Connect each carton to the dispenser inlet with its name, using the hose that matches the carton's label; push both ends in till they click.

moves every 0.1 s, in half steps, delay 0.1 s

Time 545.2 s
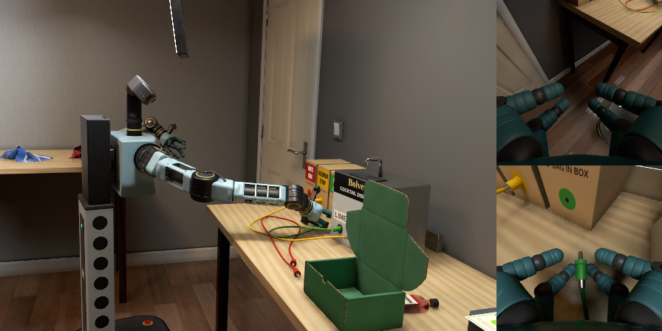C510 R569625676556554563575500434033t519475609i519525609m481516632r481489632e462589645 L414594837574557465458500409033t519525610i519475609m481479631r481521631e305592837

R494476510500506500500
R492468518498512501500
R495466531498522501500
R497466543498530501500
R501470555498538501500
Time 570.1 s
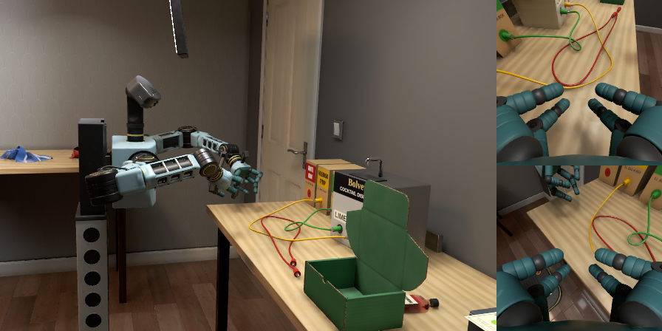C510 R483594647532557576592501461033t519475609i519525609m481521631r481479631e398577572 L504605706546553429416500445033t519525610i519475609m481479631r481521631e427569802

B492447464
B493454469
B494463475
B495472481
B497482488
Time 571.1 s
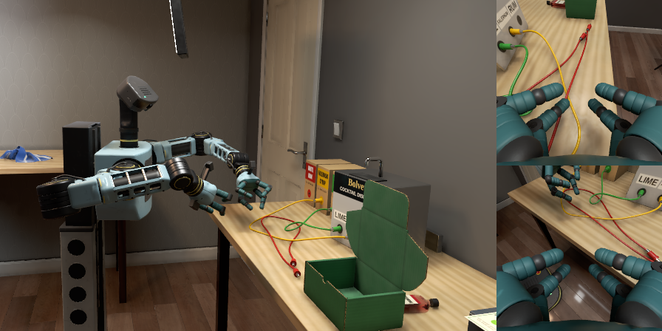C510 R478593597544557569585500447033t519475609i519525609m481521631r481479631e382577536 L509605652534552422408500460033t519525610i519475609m481479631r481521631e449570758

B523449461
B523448461
B521453465
B517463471
B511476481
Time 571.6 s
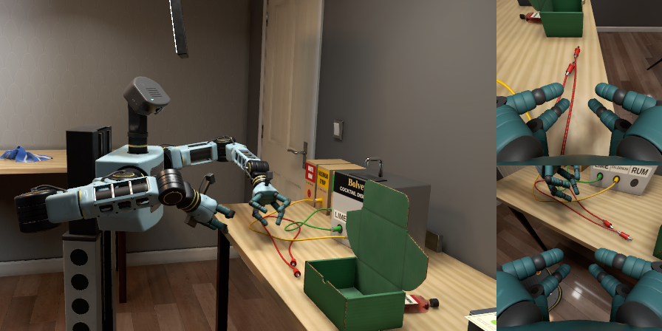C510 R483594558552557563577501436033t519475609i519525609m481521631r481479631e379577513 L521605609523553419404500472033t519525610i519475609m481479631r481521631e475569724

hold
hold
hold
hold
R500502493500500500500
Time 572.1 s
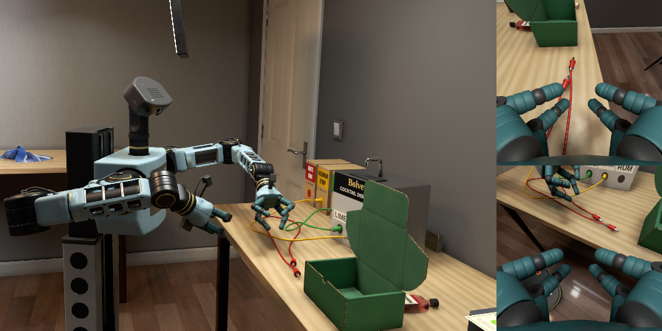C510 R482593551555557561574500433033t519475609i519525609m481521631r481479631e378577507 L522604600521553417403500476033t519525610i519475609m481479631r481521631e481569715

hold
hold
hold
hold
hold
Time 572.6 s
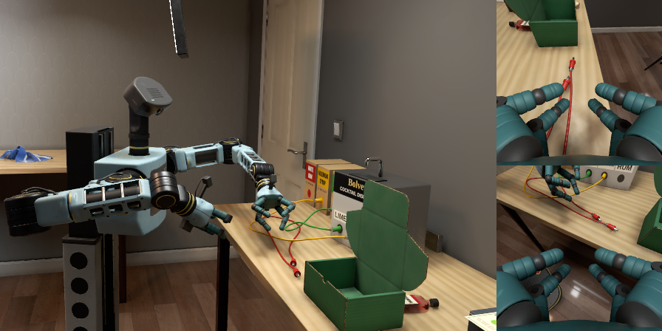C510 R482594550555557561574500433033t519475609i519525609m481521631r481479631e378577507 L522605599520553418403500476033t519525610i519475609m481479631r481521631e481569715

hold
hold
hold
L503502489
L512508472500504500500
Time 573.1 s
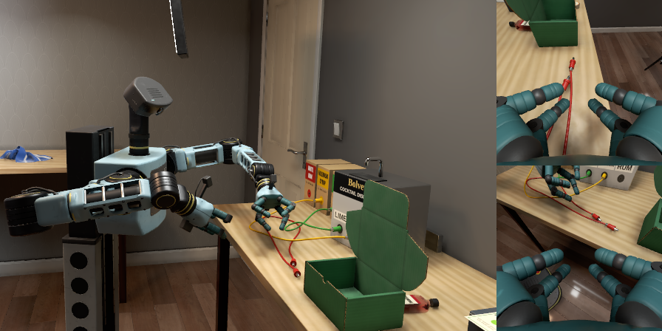C510 R483594550555557561574500433033t519475609i519525609m481521631r481479631e378577507 L522605599520553418403500476033t519525610i519475609m481479631r481521631e481569715

L526518441499506498500
L537526416497510499500
L545530398497510499500
L546532395497510499500
L537526412496508498500
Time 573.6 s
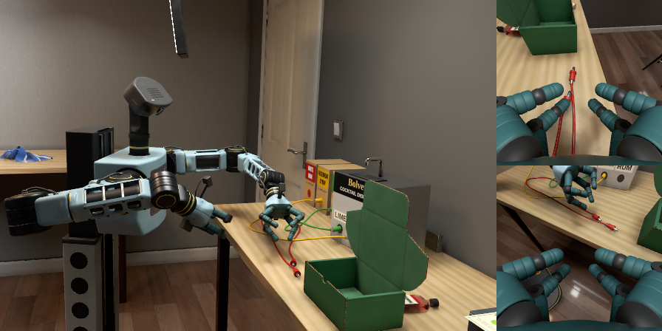C510 R483594550555557561574500433033t519475609i519525609m481521631r481479631e378577507 L529610584515553416402499482033t519525610i519475609m481479631r481521631e487575702

L526518437
L513508467
L506502487499500498500
hold
hold
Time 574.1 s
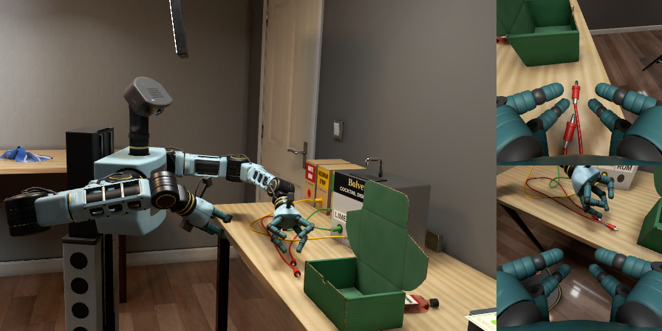C510 R483594550555557561574500433033t519475609i519525609m481521631r481479631e378577507 L533613574513552415401500485033t519525610i519475609m481479631r481521631e489582688

L498500501
hold
L499502498
L501506490500502500500
L507516475
L512530461500506500500
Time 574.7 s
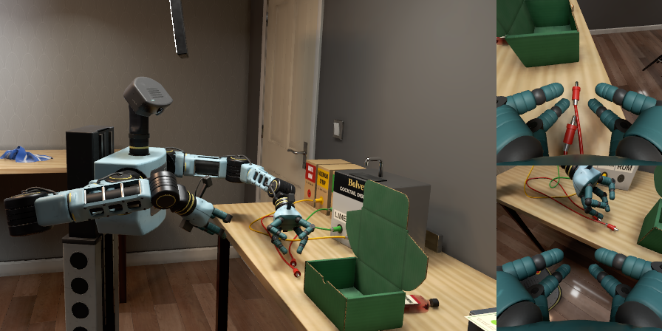C510 R483594550555557561574500433033t519475609i519525609m481521631r481479631e378577507 L534613572513552415401500485033t519525610i519475609m481479631r481521631e489582687

L514540453499506498500
L514544455499506498500
L509544467
L506538483
L501532495
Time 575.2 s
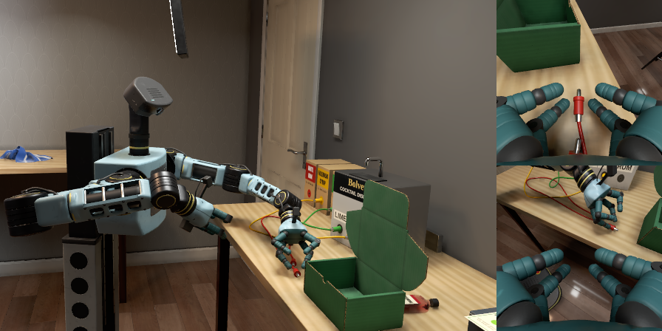C510 R483594550555557561574500433033t519475609i519525609m481521631r481479631e378577507 L536622564509552415401500489033t519525610i519475609m481479631r481521631e488589675

L500522500
L498514501500500500500
hold
Lr500501500
Lm500501501
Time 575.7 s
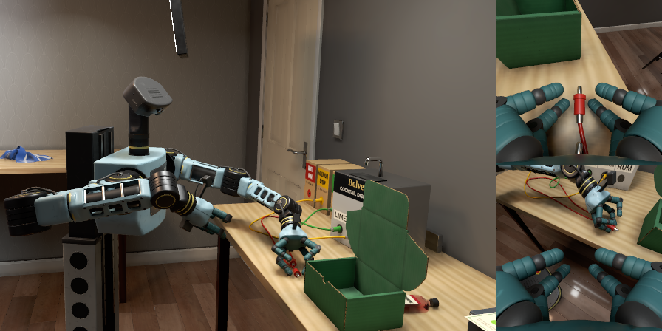C510 R482594550555557561574500433033t519475609i519525609m481521631r481479631e378577507 L537625563509551415401500489033t519525610i519475609m481478631r481521631e487591673

Lr500502501
hold
Lm500501501r500502501
L497502499
L497500499500502500500
hold
Lm500499499r500499500
Lm500498498
Lm500497498r500499499
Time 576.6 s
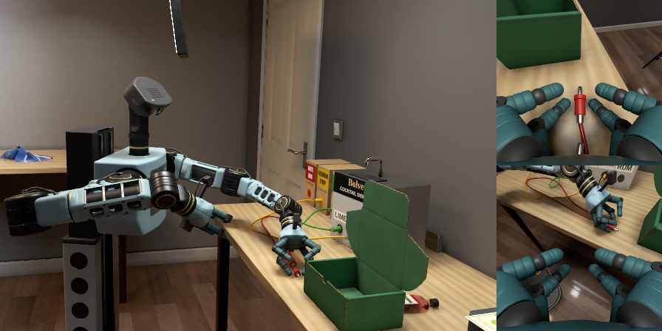C510 R483594550555557561574500433033t519475609i519525609m481521631r481479631e378577507 L537625563509552415401500490033t519525610i519475609m481479631r481521631e487591672

hold
Lm500500501
Lm500508501r500492500
Lm500509501r500492502
Lm500509501
Lm500509501r500495501
Lm500508500
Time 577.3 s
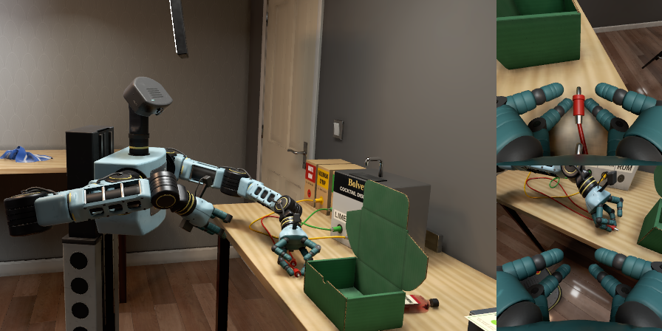C510 R482594550555557561574500433033t519475609i519525609m481521631r481479631e378577507 L536625563509551415401500490033t519525610i519475609m481484631r481515632e487591672

Lm500508498
Lm500508496
Lm500506496
Lm500503496
Lm500502497
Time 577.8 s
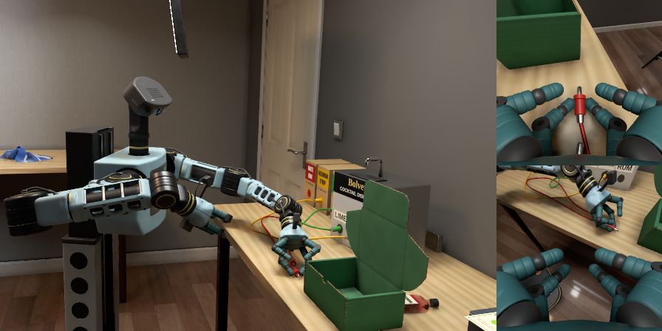C510 R482594550555557561574500433033t519475609i519525609m481521631r481479631e378577507 L537625563509551415401500490033t519525610i519475609m481487632r481515633e487591672

Lm500502497
hold
Lm500504499
Lm500505501
Lm500507502r500491498
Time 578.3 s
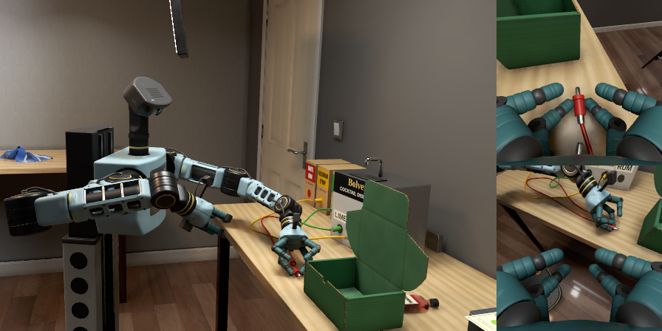C510 R482594550555557561574500433033t519475609i519525609m481521631r481479631e378577507 L536625563508551415400500490033t519525610i519475609m481485630r481514633e487591672

Lm500508501r500486496
Lm500509501r500483494
Lm500511498r500481492
Lm500512495r500481492
Lm500509496
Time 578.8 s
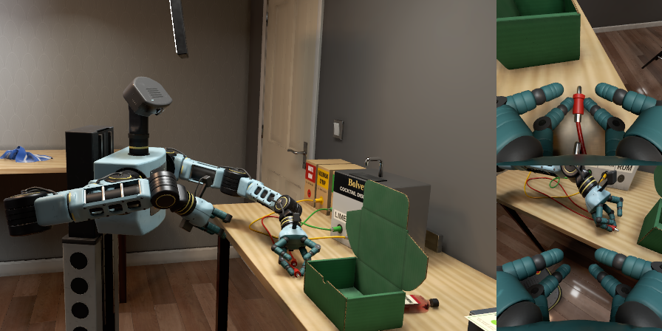C510 R482594550555557561574500433033t519475609i519525609m481521631r481479631e378577507 L536625563509551415401500490033t519525610i519475609m481486634r481513633e487591672

Lm500506496
Lm500505496
Lm500505496
Lm500508496r500484493
hold
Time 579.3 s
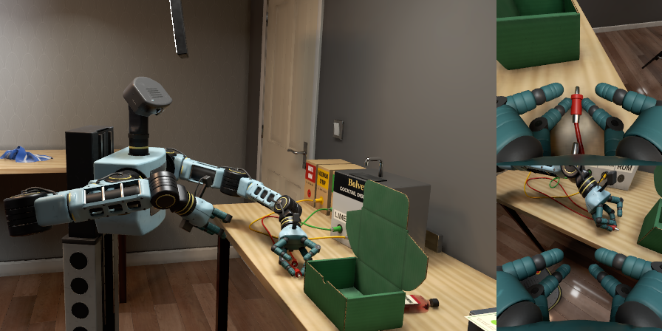C510 R482594550555557561574500433033t519475609i519525609m481521631r481479631e378577507 L536625563509551415400500490033t519525610i519475609m481482632r481509632e487591672

hold
L500494504
L500486507
L498468513
L496450521497498499500
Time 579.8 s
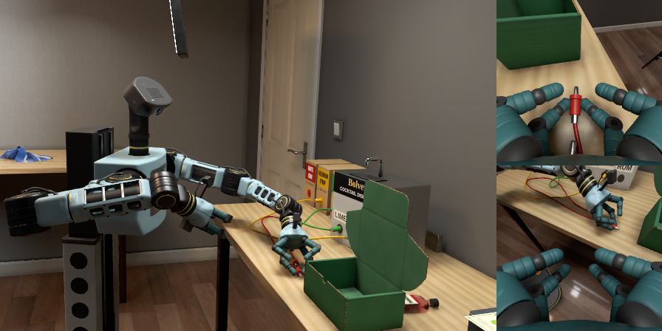C510 R483594550555557561574500433033t519475609i519525609m481521631r481479631e378577507 L537624563509552415401500490033t519525610i519475609m481481632r481508632e487591672

L493432536497496499500
L492418551496494500500
L490412568496490500500e507444581
L489408582493486500500e500440597
L488410597493482500500e489434610
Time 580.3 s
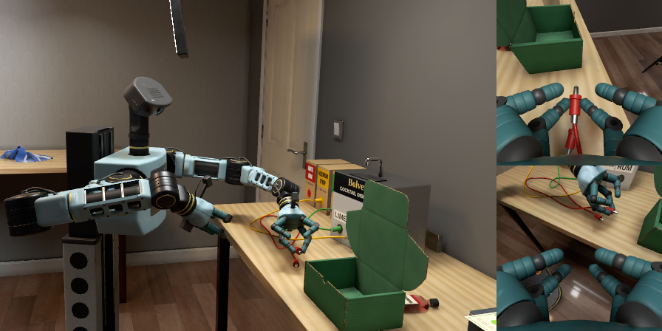C510 R483594550555557561574500433033t519475609i519525609m481521631r481479631e378577507 L536609572513549414401500485033t519525610i519475609m481481632r481508632e489584683

L488416608493478500500e477432617
L487426618494474501500
L486432625496470500500
L487438630496466500500
L486440632497464499500
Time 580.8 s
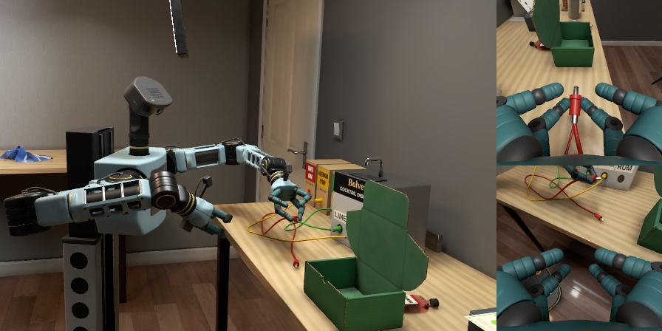C510 R483594550555557561574500433033t519475609i519525609m481521631r481479631e378577507 L535593595529545416406500467033t519525610i519475609m481481632r481508632e484569707

L486440632497464499500
L484442633497464499500
L487446634497462499500e415480590
L487454634497460499500e413492582
L488464636499460498500
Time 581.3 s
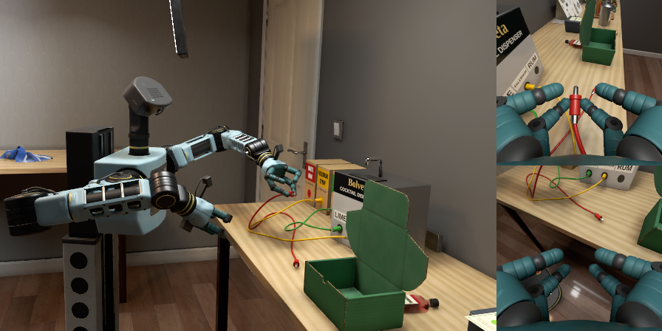C510 R483594550555557561575500433033t519475609i519525609m481521631r481479631e378577507 L533582623551543425417500443033t519525610i519475609m481481632r481508632e469560729

L487474639500458500500
L489484642500458500500
L490492644500456500500
L490496644500456500500
L488498645503456501500
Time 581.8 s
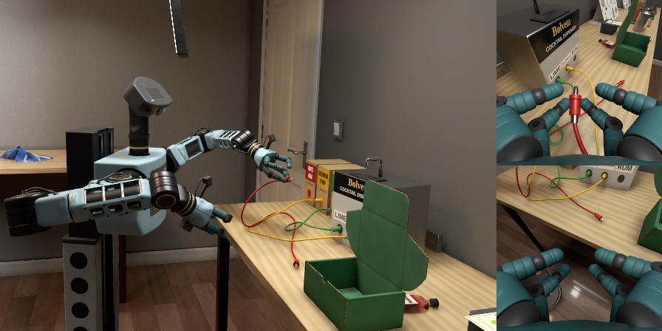C510 R483594550555557561574500433033t519475609i519525609m481521631r481479631e378577507 L531577652571541443438499422033t519525610i519475609m481481632r481508632e451564744

L488500645503454501500
L491502646503454501500
L492506643501456502500
L495510641501458502500
L500518636502460503500
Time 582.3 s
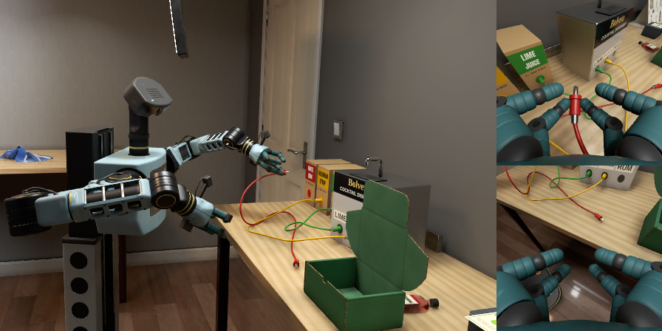C510 R483594550555557561574500433033t519475609i519525609m481521631r481479631e378577507 L530578681585542467464500407033t519525610i519475609m481481632r481508632e433575751

L505526633503462505500
Re499500498 L510534630503464505500e457534502
L512540627501464506500e463532500
L514544626501466506500
L513546624501466506500
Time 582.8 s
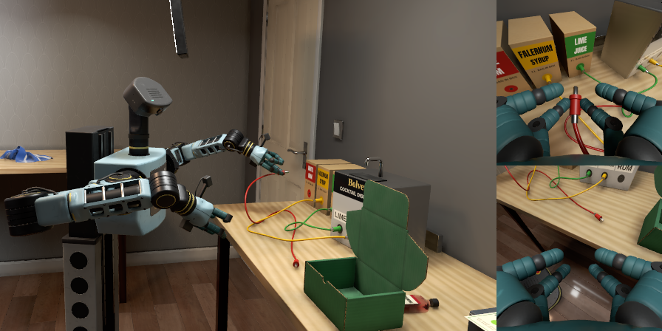C510 R483594550555557561574500433033t519475609i519525609m481521631r481479631e378577507 L532584709589544490489499401033t519525610i519475609m481481632r481508632e422583753

L513548624501468506500
L515548623501468506500
L518548616501470506500
L521548610501472506500
L525548596500474507500
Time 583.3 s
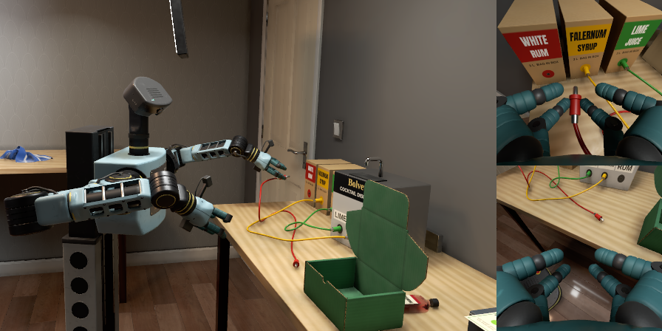C510 R482594550555557561574500433033t519475609i519525609m481521631r481479631e378577507 L536594734587548509511499401033t519525610i519475609m481481632r481508632e418585752

L532548583500476507500
L539550568500480507500
L543550556500484507500
L547550547501486506500
L547550542500488504500
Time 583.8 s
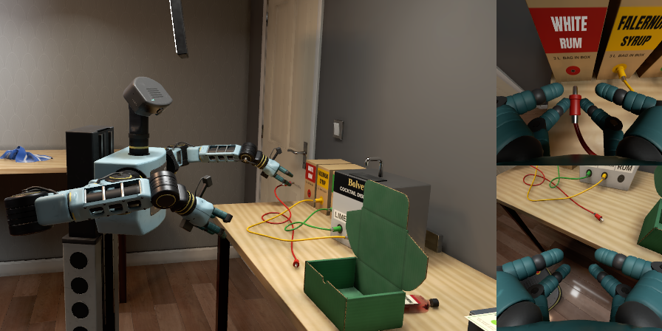C510 R483594550555557561574500433033t519475609i519525609m481521631r481479631e378577507 L544604750582553521525499403033t519525610i519475609m481481632r481508632e423582753

L542544538500488504500
L537538532500490504500
L527526524499492503500
L518518515499494503500
hold
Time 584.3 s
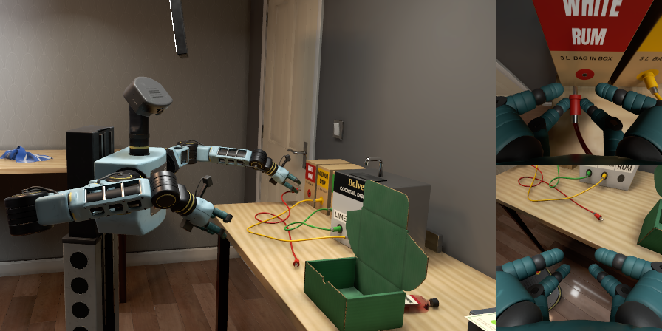C510 R483594550555557561574500433033t519475609i519525609m481521631r481479631e378577507 L552612756579555526531500405033t519525610i519475609m481481632r481508632e432579752

hold
L500500500
hold
hold
hold
hold
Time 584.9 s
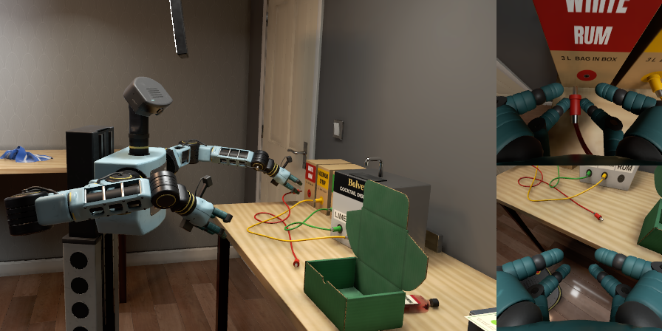C510 R483594550555557561574500433033t519475609i519525609m481521631r481479631e378577507 L553614757578556527533500406033t519525610i519475609m481481632r481508632e434578751

hold
L496498498
hold
hold
hold
hold
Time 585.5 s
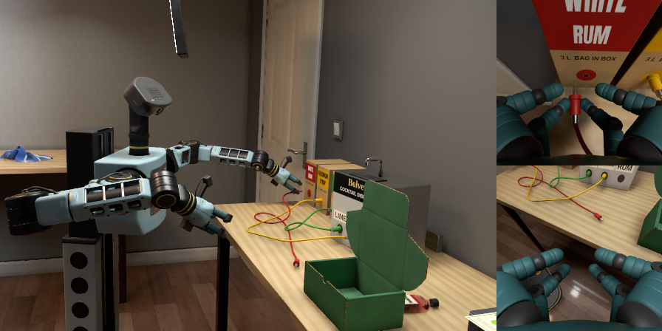C510 R483594550555557561574500433033t519475609i519525609m481521631r481479631e378577507 L553614757578556527533500406033t519525610i519475609m481481632r481508632e434578751

hold
hold
hold
hold
hold
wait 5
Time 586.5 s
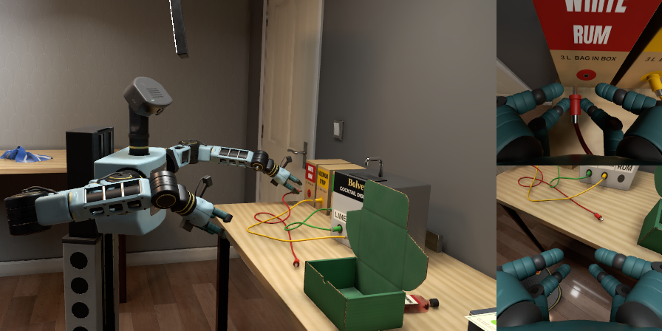C510 R483594550555557561574500433033t519475609i519525609m481521631r481479631e378577507 L553614757578556527533500406033t519525610i519475609m481481632r481508632e434578751

hold
hold
hold
hold
hold
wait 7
